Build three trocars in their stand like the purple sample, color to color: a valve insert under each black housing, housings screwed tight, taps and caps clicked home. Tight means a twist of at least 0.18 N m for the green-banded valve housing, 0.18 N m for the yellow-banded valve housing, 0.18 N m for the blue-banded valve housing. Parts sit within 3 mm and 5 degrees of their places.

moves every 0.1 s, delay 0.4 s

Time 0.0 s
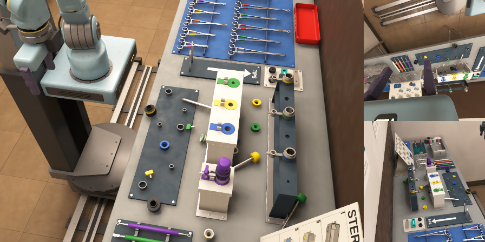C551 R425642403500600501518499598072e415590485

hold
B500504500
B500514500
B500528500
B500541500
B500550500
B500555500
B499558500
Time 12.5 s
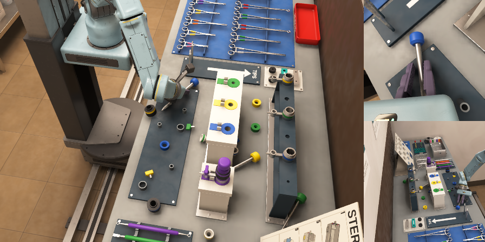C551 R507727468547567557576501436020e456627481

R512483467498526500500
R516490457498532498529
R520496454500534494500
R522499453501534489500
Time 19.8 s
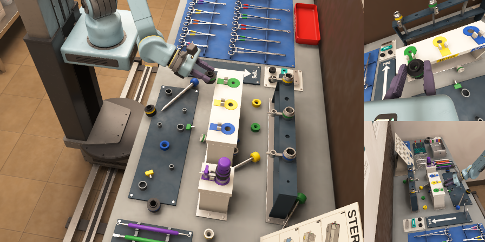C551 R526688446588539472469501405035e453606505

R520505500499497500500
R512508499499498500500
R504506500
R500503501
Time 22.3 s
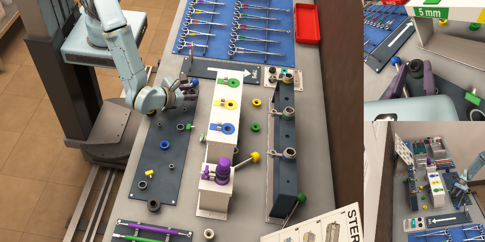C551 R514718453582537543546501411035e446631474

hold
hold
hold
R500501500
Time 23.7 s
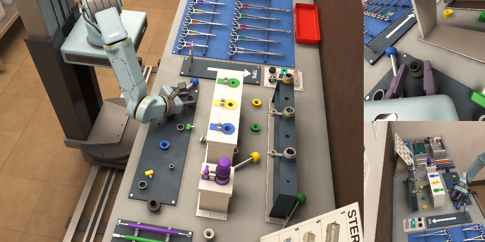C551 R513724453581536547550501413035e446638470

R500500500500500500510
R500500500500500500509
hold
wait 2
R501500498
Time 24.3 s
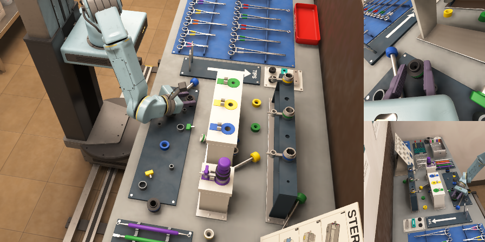C551 R513724453580537547550501413036e446638470

R502500497
hold
hold
R500499500
R500494500
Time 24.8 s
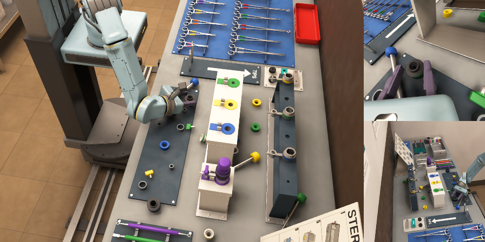C551 R513724452581537547550501413044e446638470

R500488500
R500483500
R500480500
R500481500
R500485500
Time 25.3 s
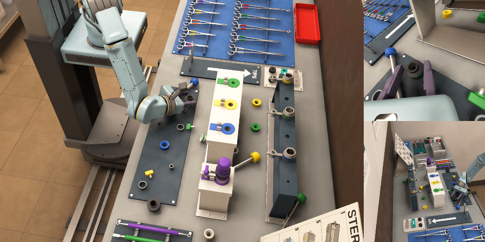C551 R513723452581537547550501413044e446638470

R500492500
R500497500
hold
hold
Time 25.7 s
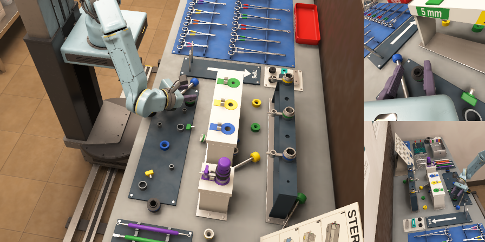C551 R513715452581537547550501413044e445632473

B500498500
B500492500
B500483500
B500473499
B500465499
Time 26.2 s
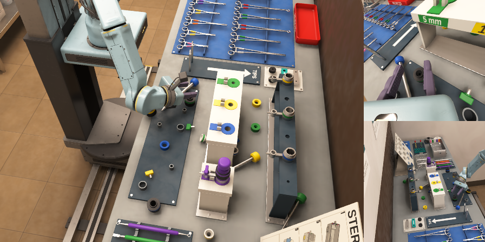C551 R513713452580537547550501413044e445631474

B501458499
B501452499
R500500500 B500445499
B500441499
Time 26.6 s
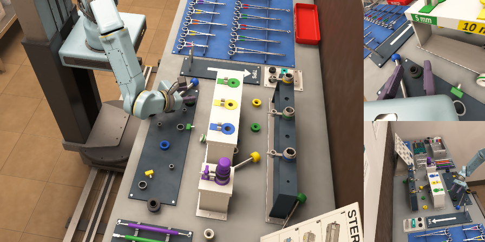C551 R512713445581537547550501413044e444631468

B501438499
B501435498
B500434498
B501434499
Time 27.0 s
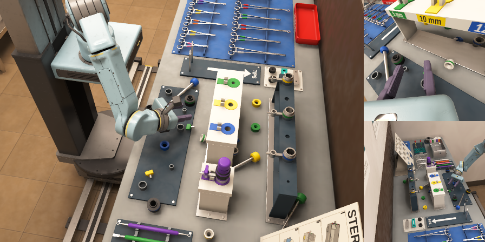C551 R508713424581537546549501413044e440631447

B501435499
B501439499
B501443499
B500447499
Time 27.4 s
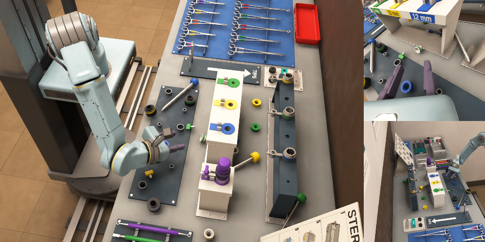C551 R502713396581537546549501413044e435631419

B501452499
B501459499
B501467499
B501475499
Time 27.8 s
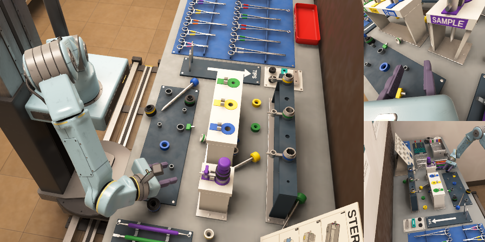C551 R498713368581537546549501413044e430631391

B500484499
B500493500
hold
hold
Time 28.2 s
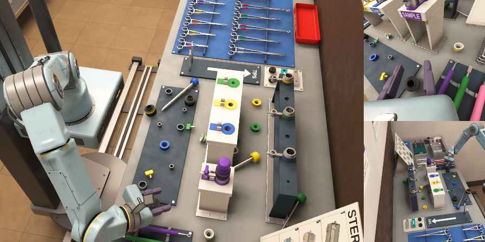C551 R494713349581537546549501413044e426631373

hold
hold
hold
R500494500500500501500
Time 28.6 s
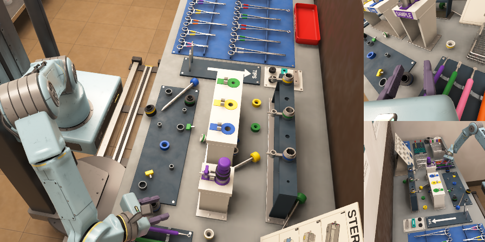C551 R493713345581537545548501413044e426631369

R501487500500501503500
R505478501500502505500
R509470502501503507500
R518462505501504510500
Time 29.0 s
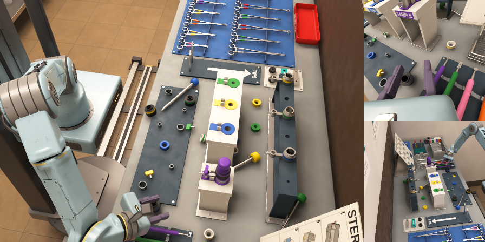C551 R493712345581537545548501412044e426631369

R527459508501505513500
R536461510501507515500
R540466510500508515500
R541471511499509515500
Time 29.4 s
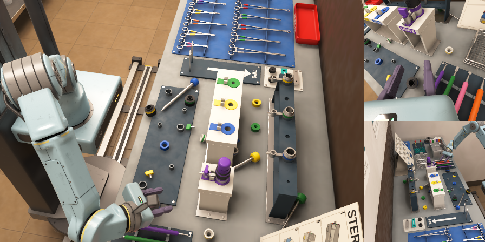C551 R495703346579542544546505411044e428623375

R542474511499510515500
R544478513498511514500
R545482513497512513500
R546485516496512512500
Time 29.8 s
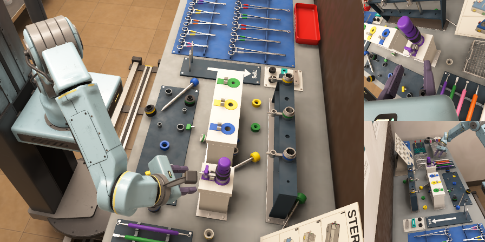C551 R512685350571561536533516407044e438613391

R545491518495512511500
R546497520494512510500
R547503522494512509500
R546510523494511508500
